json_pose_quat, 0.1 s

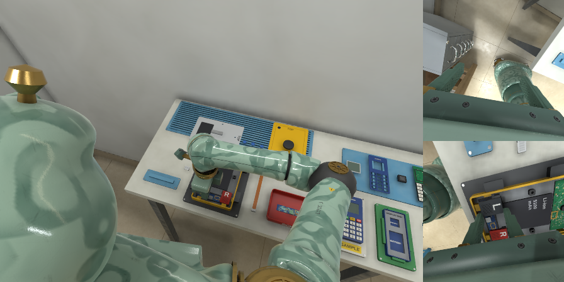R 389 -97 39, -1 0 -100, 99 -17 -1, 39. L 388 323 132, 0 0 -100, 0 -100 0, 110. Base. Camera 64 -167 751, 58 9 -81, 14 -99 -1
{"right": {"position": [0.389, -0.097, 0.039], "rotation": [0.000, -0.765, -0.644, 0.004], "gripper": 0.039}, "left": {"position": [0.388, 0.323, 0.132], "rotation": [0.000, -1.000, 0.000, 0.000], "gripper": 0.110}, "base": [0.000, 0.000, 0.000]}

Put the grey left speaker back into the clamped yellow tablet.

{"right": {"position": [0.389, -0.097, 0.035], "rotation": [0.001, -0.768, -0.640, 0.004], "gripper": 0.034}}
